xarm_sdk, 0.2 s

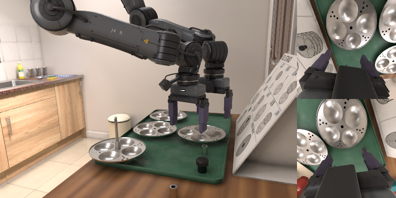R 424 -30 72, 0 0 -100, 92 -39 0, 94. L 487 118 72, 0 0 -100, -92 38 0, 94. Base. Camera 547 -708 308, -33 92 -22, 94 33 -4
right.set_servo_cartesian([424.3, -30.3, 72.0, 179.9, 0.3, 67.3])
right.set_gripper_position(850)
left.set_servo_cartesian([487.4, 117.9, 72.0, 179.9, -0.1, -112.5])
left.set_gripper_position(850)
base.move(0.0, 0.0, 0.0)

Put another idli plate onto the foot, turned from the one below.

right.set_servo_cartesian([424.3, -30.3, 47.0, 179.9, 0.2, 67.3])
left.set_servo_cartesian([487.5, 117.9, 47.0, 179.9, -0.1, -112.5])
